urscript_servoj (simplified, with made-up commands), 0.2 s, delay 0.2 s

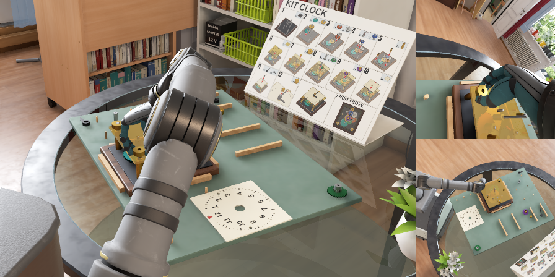R joints 10 41 34 68 15 67 -81, 530 192 99, 0 -1 -100, -2 100 -1, 19, tips 11 23 104, 20 54 105, 5 53 105. Torso joints 229. Base. Camera -297 -236 649, 83 28 -49, 34 -94 3
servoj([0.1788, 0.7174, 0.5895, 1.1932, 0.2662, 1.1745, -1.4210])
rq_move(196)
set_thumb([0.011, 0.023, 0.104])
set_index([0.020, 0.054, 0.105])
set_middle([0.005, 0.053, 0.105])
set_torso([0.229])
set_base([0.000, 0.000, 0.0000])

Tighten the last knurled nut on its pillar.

servoj([-0.0154, 0.3338, 0.3281, 1.6862, 0.2085, 0.5427, -0.5133])
rq_move(246)
set_thumb([0.015, 0.042, 0.098])
set_index([0.019, 0.045, 0.102])
set_middle([0.005, 0.046, 0.102])
set_base([0.000, 0.000, 0.0002])
